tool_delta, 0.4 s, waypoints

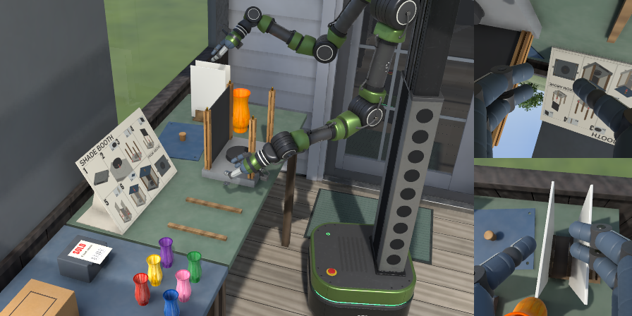R -84 985 2340, -67 73 13, 15 -4 99, 32, tips 0 -25 145, 12 24 146, -12 24 147. L -3 1153 1716, -62 56 56, -54 21 -81, 38, tips 0 28 145, 12 -27 146, -12 -27 147. Base. Camera 2123, 1 54 84, 100 -1 0

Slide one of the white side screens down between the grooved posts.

R497550525473488517501t500500500i500500500m500501500 L500500500500500500501t500499500i500500500m500499500 B500500500
